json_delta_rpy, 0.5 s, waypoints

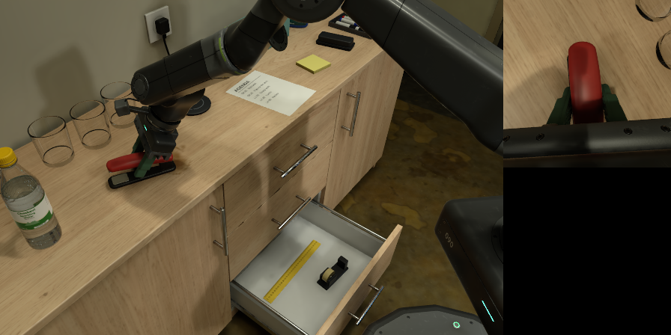R 721 -381 766, 51 0 -86, 31 -93 19, 36. Camera 539 345 1394, -7 -74 -67, -100 10 -1

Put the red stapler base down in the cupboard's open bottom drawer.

{"arm": {"position": {"x": -59.6, "y": 27.6, "z": 71.6}, "rotation": {"roll": -0.1, "pitch": -0.2, "yaw": 0.4}, "grip": 0.00}}
